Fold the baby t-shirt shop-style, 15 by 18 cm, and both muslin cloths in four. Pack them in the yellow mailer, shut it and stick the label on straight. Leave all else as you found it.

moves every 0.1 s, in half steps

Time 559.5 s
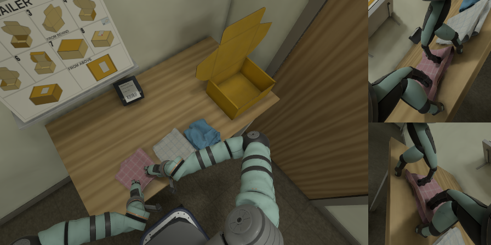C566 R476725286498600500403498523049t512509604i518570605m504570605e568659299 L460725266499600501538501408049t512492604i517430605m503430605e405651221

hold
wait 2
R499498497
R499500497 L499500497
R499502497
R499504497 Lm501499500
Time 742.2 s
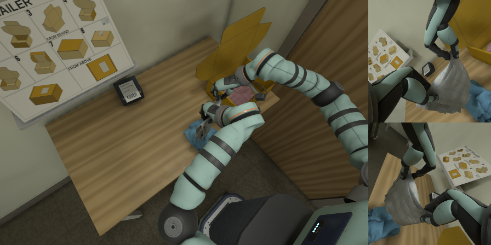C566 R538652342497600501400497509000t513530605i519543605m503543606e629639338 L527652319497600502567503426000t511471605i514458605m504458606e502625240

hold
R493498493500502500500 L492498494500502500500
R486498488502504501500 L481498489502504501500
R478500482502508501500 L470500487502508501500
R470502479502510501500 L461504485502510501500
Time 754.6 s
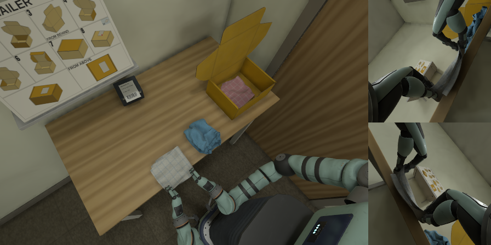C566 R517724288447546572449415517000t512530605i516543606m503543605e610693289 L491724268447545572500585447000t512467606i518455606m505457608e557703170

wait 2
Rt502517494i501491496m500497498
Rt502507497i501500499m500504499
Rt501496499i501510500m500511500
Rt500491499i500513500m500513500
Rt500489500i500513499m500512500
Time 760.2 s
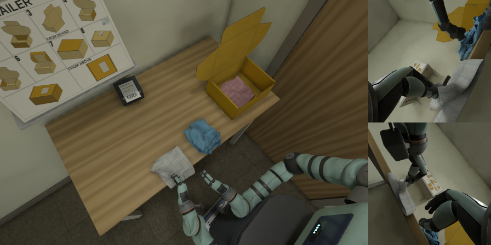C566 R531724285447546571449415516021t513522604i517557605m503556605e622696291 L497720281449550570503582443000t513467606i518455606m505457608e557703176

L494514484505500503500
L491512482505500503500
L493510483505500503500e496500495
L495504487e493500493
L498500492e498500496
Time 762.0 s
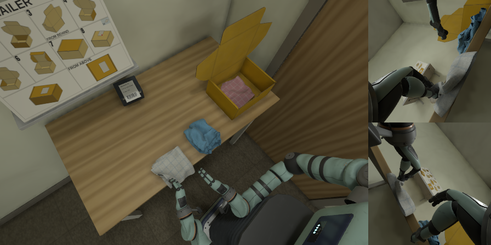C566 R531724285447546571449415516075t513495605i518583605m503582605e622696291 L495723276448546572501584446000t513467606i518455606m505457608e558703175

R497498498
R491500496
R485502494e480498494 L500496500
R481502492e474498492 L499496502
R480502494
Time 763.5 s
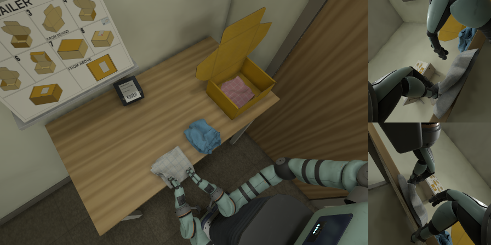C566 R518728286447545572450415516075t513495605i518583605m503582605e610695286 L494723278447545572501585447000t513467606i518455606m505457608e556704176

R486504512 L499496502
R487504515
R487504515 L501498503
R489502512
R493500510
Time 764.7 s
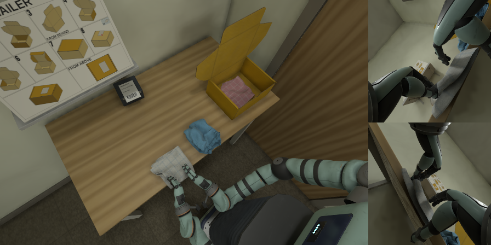C566 R514730291447545572450415516075t513495605i518583605m503582605e607693286 L493723279447545572501585447000t513467606i518455606m505457608e555704177

L503500499
L503500499
L501500498
L500500500
L500500500
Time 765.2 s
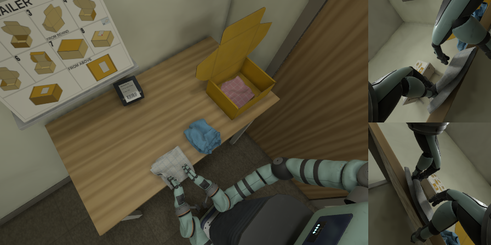C566 R514730291447545572450415516075t513495605i518583605m503582605e607693286 L493724279447545572501585447000t513467606i518455606m505457608e555704177

L503500499
L503502499
hold
L500502500
L500498500
hold
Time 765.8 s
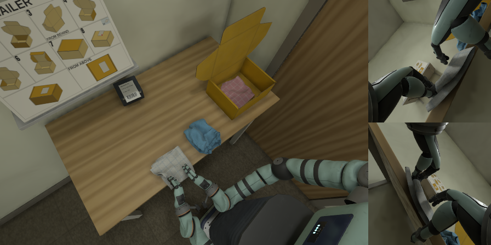C566 R514730291447545572450415516075t513495605i518583605m503582605e607693285 L493724279447545572501585447000t513467606i518454607m505457608e555704177

hold
hold
L503498499
hold
hold
hold
L501500498
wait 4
R501500498
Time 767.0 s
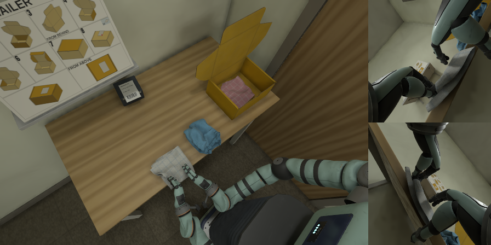C566 R514730291447545572450415516075t513495605i518583605m503582605e607693285 L493724279447545572501585447000t513467606i518454607m505457608e555704177

R501502498
hold
R502502501
R502502501
R501500498
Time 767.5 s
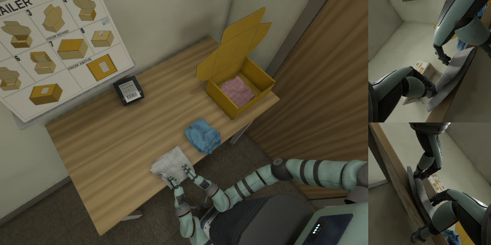C566 R514732291447545572450415516075t513495605i518583605m503582605e606693285 L493724279447545572501585447000t513467606i518454607m505457608e555704177

R501500498
R501502498
hold
R500500500
R502502501
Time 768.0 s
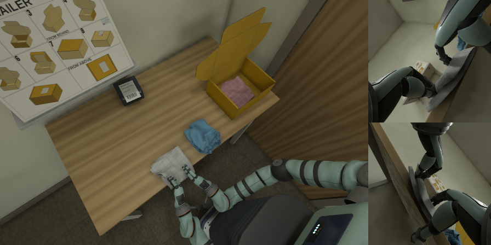C566 R514733291447545572450415516075t513495605i518583605m503582605e606694284 L493724279447545572501585447000t513467606i518454607m505457608e555704177

hold
R501500498
R501500498
R501502498
hold
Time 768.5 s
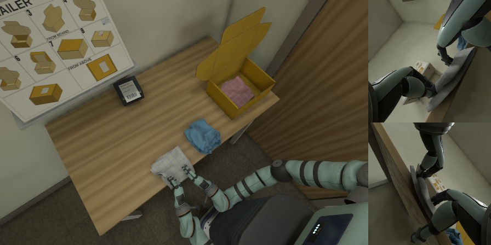C566 R514734291447545572450415516075t513495605i518583605m503582605e606694283 L493724279447545572501585447000t513467606i518454607m505457608e555704177

R500500500
R500502500
hold
R503500499
R503502499
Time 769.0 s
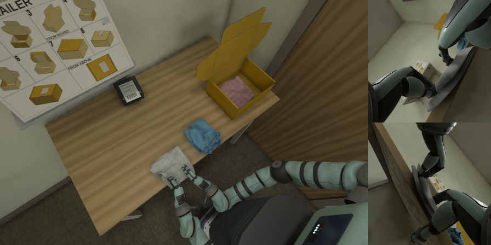C566 R514734291447545572450415516075t513495605i518583605m503582605e605694282 L493724279447545572501585447000t513467606i518454607m505457608e555704177

hold
R500500500
R500500500i500499500
hold
R501498498498500499500i501498500
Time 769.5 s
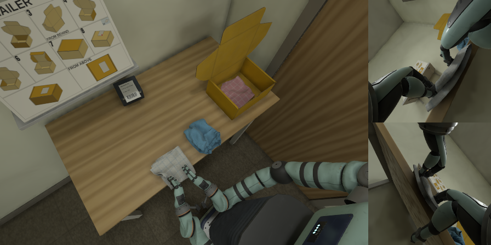C566 R514735291447545572450415516075t513495605i517584605m503583605e605694282 L493724279447545572501585447000t513467606i518454607m505457608e555704178

hold
R502498501i501497501
hold
Ri500496501
hold
hold
Ri500496501
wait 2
R504498501i500495501
R506498502
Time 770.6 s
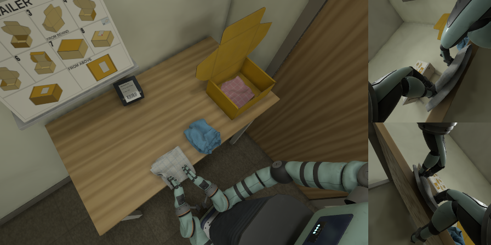C566 R514735291447545572450415517075t513495605i518584605m503583605e605694282 L493724279447545572501585447000t513467606i518454607m505457608e555704178

R508500506
R510500507i500495501
R510498507
R510498507
R510500507i499494501
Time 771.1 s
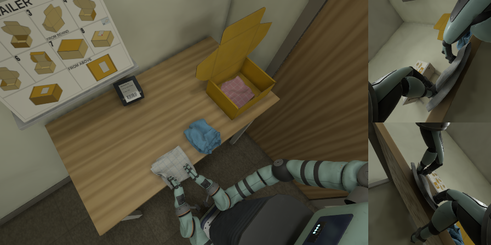C566 R516735292447545572449415516075t513495605i518584605m503583605e607694284 L493724279447545572501585447000t513467606i518454607m505457608e555704178

R510500507
R510498507
R511498505
R511500505i500494501
R510500507
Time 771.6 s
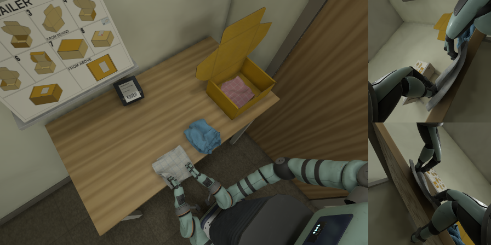C566 R518735294447545572449415516075t513495605i518583605m503583605e610694286 L493724279447545572501585447000t513467606i518454607m505457608e555704178

R510500507
R510500507i499494501
R508500506
R507500505
hold
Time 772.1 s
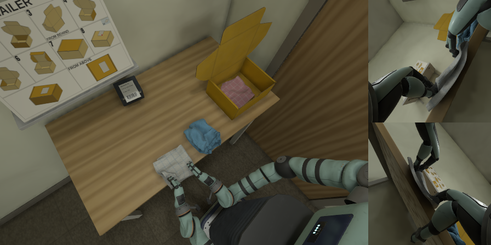C566 R520735295447545572449415516075t513495605i518583605m503583605e611694287 L493724279447545572501585447000t513467606i518454607m505457608e555704178

hold
Ri499493502
Ri498493502
hold
hold
Ri499493501
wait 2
Ri500493501
L500498500
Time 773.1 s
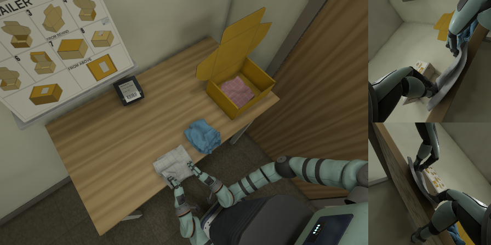C566 R520735295447545572450415516075t513495605i517583605m503583605e611695287 L493724279447545572501585447000t513467606i518454607m505457608e555704178

L501496498
Ri500493501 L501492496
Ri501493501 L501488496
L502488494
L503494492
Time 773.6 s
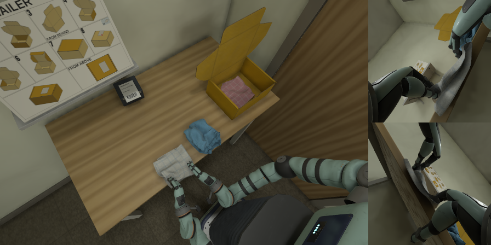C566 R520735295447545572450415516075t513495605i517583605m503583605e611695288 L493723278447545572501585447000t513467606i518454606m505457608e555704176

L501496491
L502496490
L505498489
Ri500492501 L506500487
L506500487
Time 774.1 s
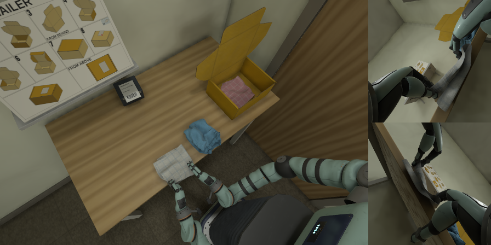C566 R520735295447545572450415516075t513495605i518583605m503583605e611695287 L494723275447545572501585447000t513467606i518454606m505457608e557704173

L504500491
L503500492
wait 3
Lt502479493i498512495m499510495
Lt501488496i499506497m498503496
Lt500502498i500496499m498493498
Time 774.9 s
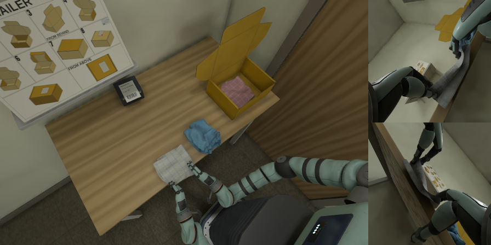C566 R520735295447545572450415516075t513495605i517583605m503583605e611695288 L495723273447545572501585447000t512467606i517454606m505457608e557703172

Lt500510498i501489500m499487499
Lt501512498i500491499m500488498
Ri501493502 Lm500492499
Lt500505500m500498499
Lt500501500
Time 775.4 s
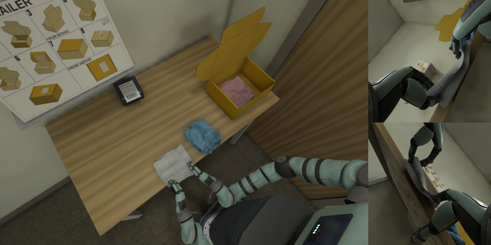C566 R520735295447545572450415516075t513495605i518583606m503583605e611695287 L495723273447545572501585447021t513477604i518444605m504444605e557703172

Ri501492501
Li500501500
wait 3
L503498495
L506498492
L508498489
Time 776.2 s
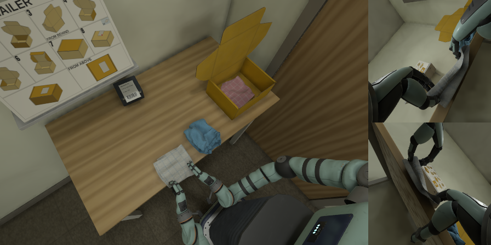C566 R520735295447545572450415516075t513495605i518583605m503583605e611695287 L495724272447545572501585447019t513477604i517445605m504444605e558703172

L510498485
L513498485
L513500485
Ri500492502 L511500484
L511500484
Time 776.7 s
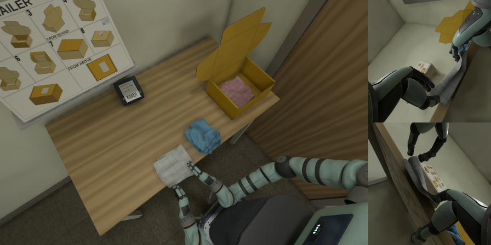C566 R520735295447545572450415516075t513495605i518583605m503583605e611695287 L498724268447545572501585447019t513477604i517445605m504444605e561703168

L513500485
Ri500492501 L513500485
L511500488
L507498493
L503498495
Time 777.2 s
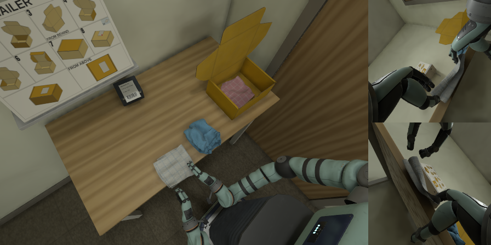C566 R520735295447545572450415516075t513495605i518583605m503583605e611695287 L501724265447545572501585447019t513477604i517445605m504444605e564702165

L502498497
hold
hold
L503500499t500504500i500496500m500496500
L504502501t500509500i500490500m500491500
L504502501t500514500i500485500m500486500
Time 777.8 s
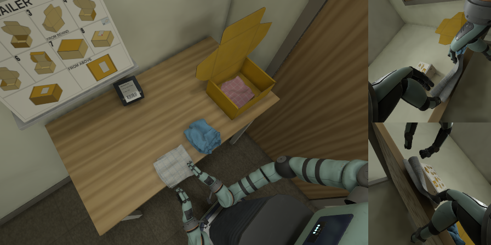C566 R520735295447545572450415516075t513495605i517583605m503583605e611695287 L501725265447545572501585447030t513482604i518439605m504439605e564702165

Ri501492501 L504504501t500517500i500482500m500483500
L506506502t500519500i500482500m500482500
L506506502t500515500i500486500m500485500
L506506499t500510500
L506506499
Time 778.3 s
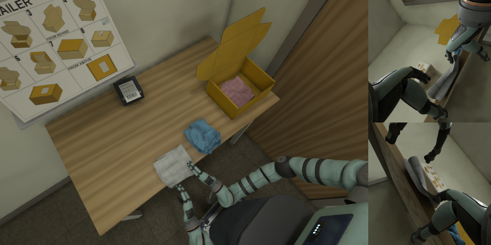C566 R520735295447545572450415516075t513495605i518583605m503583605e611695287 L503728265447545572501585447073t513504604i518418605m503418605e565702167

L507506500
L506504502
L504504501
Ri500492502 L503502499
hold
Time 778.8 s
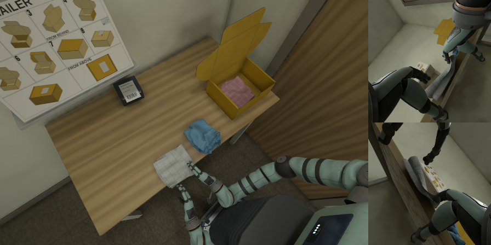C566 R520735295447545572450415517075t513495605i518583605m503583605e611695287 L504730266447545572501585447075t513505604i518417605m503417605e566702168

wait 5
Ri501492501
hold
hold
L499494504
L496490509
L493488514
L487488518498502499500
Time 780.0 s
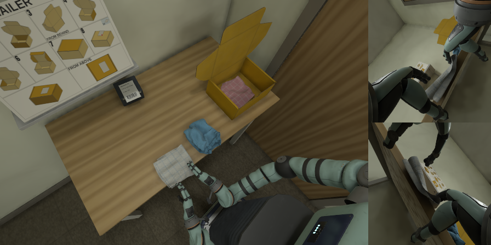C566 R520735295447545572450415516075t513495605i518583605m503583605e611695287 L502728268447545572501585447075t513505604i518417605m503417605e564702169

L486492520
L485496521500500500500
L487498522
L487496522
L485498521e477502516
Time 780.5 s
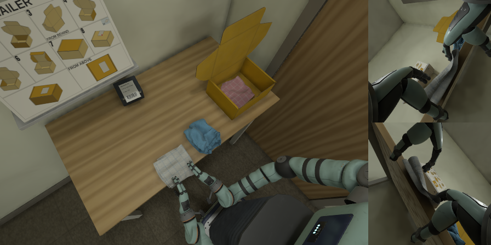C566 R520735295447545572450415516075t513495605i518583605m503583605e611695287 L498728273448546572501585447075t513505604i518417605m503417605e559703173

L485498521
Ri500492501 L487498518
L492496511
L497496505
hold
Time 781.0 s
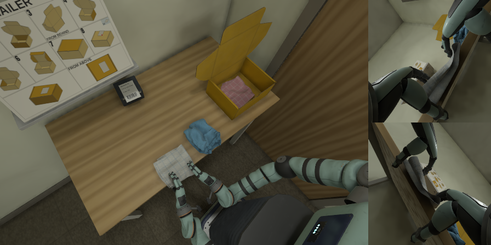C566 R520735295447545572450415516075t513495605i518583605m503583605e611694287 L495728278448546572501585447075t513505604i518417605m503417605e555704177

hold
Lt500497500i500503500m500503500
Ri500492502 L503494499t500494500i500505500m500505500
L502492497m500505500
L502492497t500495500i500504500m500505500
L502492497t500495500i500504500m500505500
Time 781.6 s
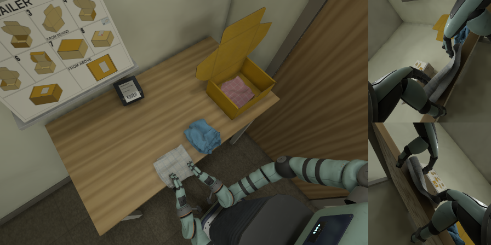C566 R520735295447545572450415516075t513495605i518583606m503583605e611694287 L495727277448546572501584447063t513498604i518423605m504423605e555704176

L502492497502500501500t500495500i500505500m500505500
L505492496t500495500i500504500m500505500
L505492496t500495500i500505500m500505500
L502492497t500495500i500505500m500505500
Ri501492501 L502492497t500495500i500505500m500505500
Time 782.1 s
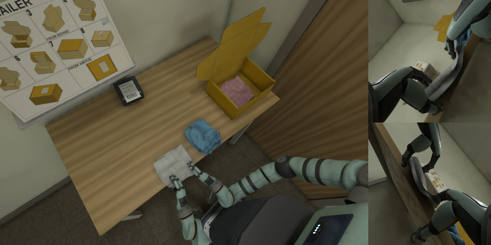C566 R520735295447545572450415516075t513495605i517583606m503583605e611694287 L496725277447545572500585447049t513491604i517430605m504430605e556704175

L503492495t500496500i500505500m500505500
L505492493t500496500i500505500m500505500
L505494493t500496500i500505500m500505500
L503494495t500496500i500505500m500505500
L504494498t500496500i500505500m500505500
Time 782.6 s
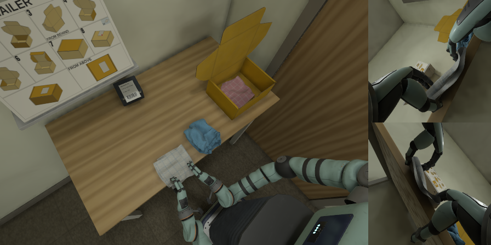C566 R520735295447545572450415516075t513495605i518583605m503583605e611694287 L496724275448545572501585447036t513486604i517437605m504437605e557703173

L504494498t500496500i500505500m500505500
Lt500496500i500505500m500505500
Lt500496500i500505500m500505500
Lt500496500i500506500m500505500
Lt500496500i500506500m500505500
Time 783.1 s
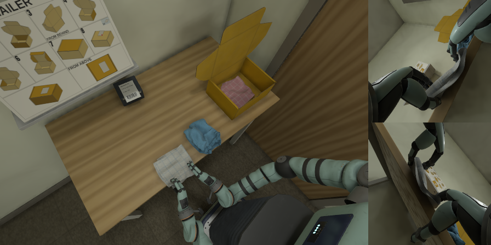C566 R520735295447545572450415516075t513495605i518583605m503583605e611694287 L497724275448545572500585447023t513480605i517445606m504445605e557703173

Lt500495500i500506500m500505500
Lt500495500i500506500m500505500
Lt500495500i500506500m500505500
Lt500495500i500506500m500505500
Ri500492501 Lt500495500i500506500m500505500
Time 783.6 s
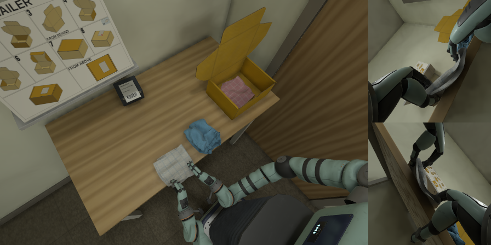C566 R520735295447545572450415516075t513495605i518583605m503583605e611694287 L497724275448545572500585447010t513475605i517453606m504451605e557703173

Lt500495500i500506499m500505500
Lt500495500i500507499m500505500
Lt500494500i500506498m500505500
Lt500493499m500506499
Lt500496499i500504499
Lt500490497i499506498m500504498
Lt501485495i499510497m500505497
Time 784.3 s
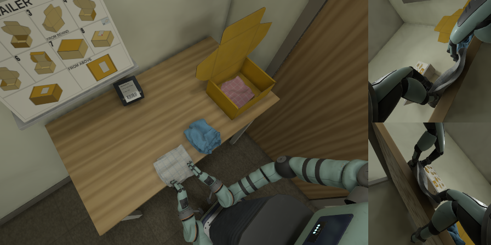C566 R520735295447545572450415516075t513495605i518583605m503583605e611694287 L497724275448545572500585447003t513472606i518457606m503457607e557703173

Lt501481493i499512495m500506496
hold
Lm501507497
Lt500479493
hold
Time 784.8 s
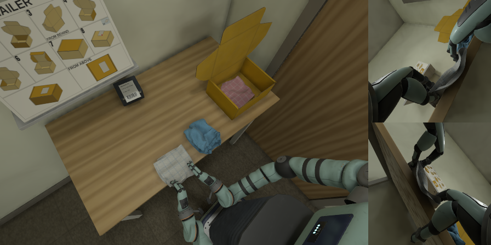C566 R520735295447545572450415516075t513495605i518583605m503583605e611694287 L497724275447545572501585447002t515472606i522458605m504458606e557703173

Li495510496
Rt500502500i500494501m500497500
R501496498t500505500i500498500m500495500
R501492498i500499500m500495500 Li497511495
R501492498t500504500m500495500
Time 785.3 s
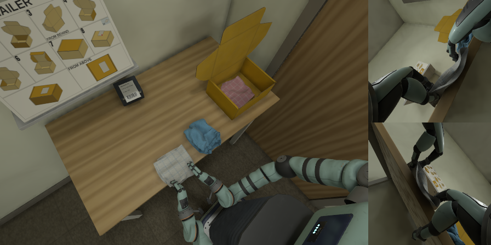C566 R520734295447545572449415517069t513499605i518582605m503579605e612694288 L497724275448545572501585447002t514472606i519458606m504458606e557703173

R499490497t500504500m500495500
R501488496t500504500m500495500
R501488496t500504500m500495500 Lm500507496
R501490496t500504500m500495500
R499490497t500504500m500495500
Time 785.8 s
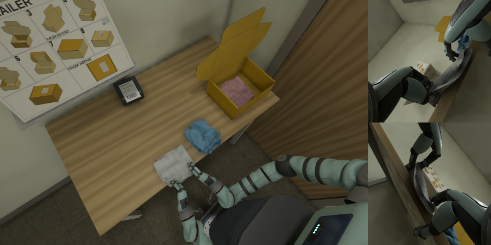C566 R520732294448546572449415517059t513505605i518582605m503571605e612694288 L497724275447545572500585447002t514472606i520457606m503458606e557703173

R499490497t500504500m500495500
R501490496t500504500m500495500
R501490496t500504500m500495500
R501490496t500504500m500495500
R501488496t500504500m500495500
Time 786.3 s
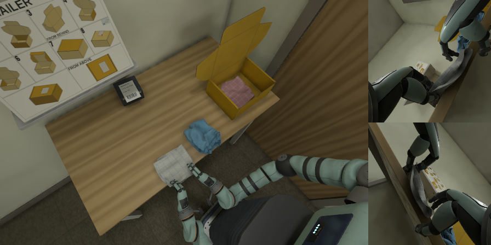C566 R519730293448546572449415517051t513510605i518582605m503565605e612694289 L497724275448545572500585447002t514472606i520457606m503458606e557703173

R501488496t500504500m500495500
R499490497m500495500
R499490497t500503500m500495500e496496509
R501490496t500503500m500495500e497496508
R502490497t500503500m500495500
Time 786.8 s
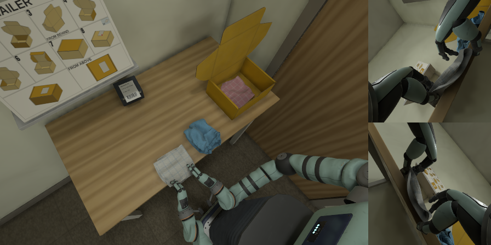C566 R519728292448546572449415517042t513515605i518582605m503557605e612694290 L497724275448545572501585447002t514472606i520457606m503458606e557704173

R501488496t500503500m500495500 L501496498
R501490496t500504500m500495500
R499490497m500495500
R499490497t500504500m500495500
R501490496t500504500m500495500
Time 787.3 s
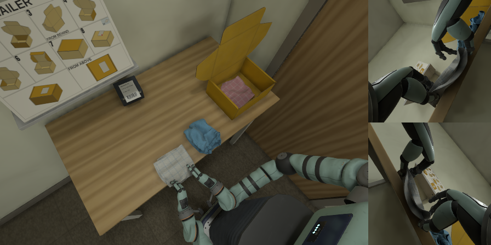C566 R519726292448546572449415517034t513519605i518582605m503550605e612694291 L497724275448545572501585447002t514472606i520457606m503458606e557704173

R501488496t500504500m500495500
R501488496t500504500m500495500
R499490497t500504500m500495500
Rt500504500m500495500
R501496498t500504500m500495500
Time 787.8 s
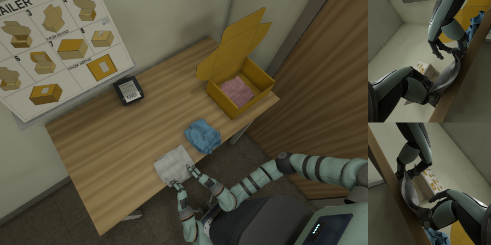C566 R519724291448546572449415517025t513525605i518582605m503543606e612693291 L497724275448545572501585447002t514472606i520457606m503458606e557704173

Rt500505500m500494500
hold
Rt500505499
Rt499505499m500499499
Rt499505499
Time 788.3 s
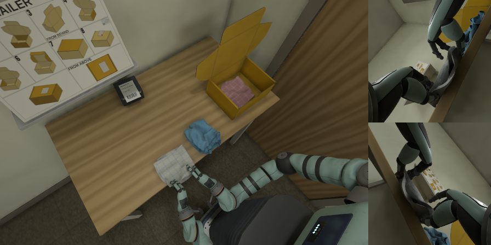C566 R519724291448546572449415517019t513529605i518582605m503539606e612694291 L497724275448545572501585447002t514472606i520457606m503458606e557704173

hold
Rt500504500
Rt500504500
Rt499505500
Rt499506499
Rt499507499
Rt499507499
